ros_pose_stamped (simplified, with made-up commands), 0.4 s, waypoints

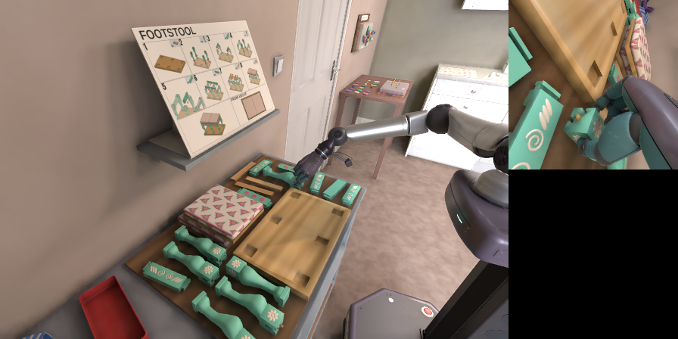R 589 -185 43, 48 -11 -87, 22 97 0, 21, tips 16 22 124, 15 71 126, 6 44 69, -9 40 61, -21 39 55. Base. Camera 467 677 659, 29 -78 -55, -93 -36 1
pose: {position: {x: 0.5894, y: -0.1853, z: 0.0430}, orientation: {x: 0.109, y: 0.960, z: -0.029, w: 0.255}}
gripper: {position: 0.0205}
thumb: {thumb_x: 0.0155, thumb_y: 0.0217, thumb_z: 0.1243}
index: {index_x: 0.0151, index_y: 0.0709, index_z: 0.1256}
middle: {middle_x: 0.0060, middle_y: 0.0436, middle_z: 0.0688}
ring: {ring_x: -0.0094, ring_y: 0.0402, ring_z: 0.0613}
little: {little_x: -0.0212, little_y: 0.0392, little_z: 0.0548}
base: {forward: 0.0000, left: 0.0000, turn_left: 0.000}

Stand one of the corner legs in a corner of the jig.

pose: {position: {x: 0.5892, y: -0.1856, z: 0.0640}, orientation: {x: 0.109, y: 0.961, z: -0.027, w: 0.251}}
gripper: {position: 0.0056}
thumb: {thumb_x: 0.0162, thumb_y: 0.0290, thumb_z: 0.1232}
index: {index_x: 0.0159, index_y: 0.0639, index_z: 0.1244}
middle: {middle_x: 0.0060, middle_y: 0.0436, middle_z: 0.0645}
ring: {ring_x: -0.0100, ring_y: 0.0411, ring_z: 0.0580}
little: {little_x: -0.0211, little_y: 0.0402, little_z: 0.0531}
